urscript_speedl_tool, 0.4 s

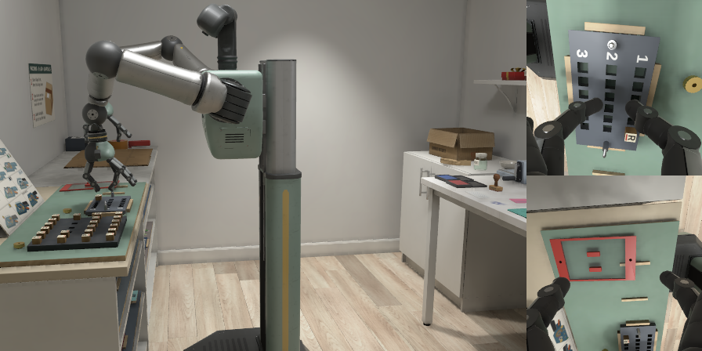R -630 252 2110, 1 100 1, 99 -1 17, 100, tips 0 -59 145, 23 101 130, 0 58 147, -23 102 129. L -514 358 1702, 7 100 0, -99 7 -15, 24, tips 0 21 145, 23 -94 136, 0 -20 146, -23 -95 135. Base. Camera 454, 0 19 98, 100 0 0

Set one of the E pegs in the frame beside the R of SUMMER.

speedl(in_tool([0.000, 0.000, 0.000, 0.00, 0.00, 0.00]), a=5) # right
rq_move(53) # right
set_thumb([0.000, 0.000, 0.000]) # right
set_index([0.000, 0.000, 0.000]) # right
set_middle([0.000, 0.000, 0.000]) # right
set_ring([0.000, 0.000, 0.000]) # right
speedl(in_tool([0.220, -0.085, 0.007, -0.02, -0.01, 0.00]), a=5) # left
rq_move(206) # left
set_thumb([0.000, 0.000, 0.000]) # left
set_index([0.000, -0.008, -0.006]) # left
set_middle([0.000, 0.000, 0.000]) # left
set_ring([0.000, -0.005, -0.005]) # left
set_base([0.000, 0.000, 0.000])
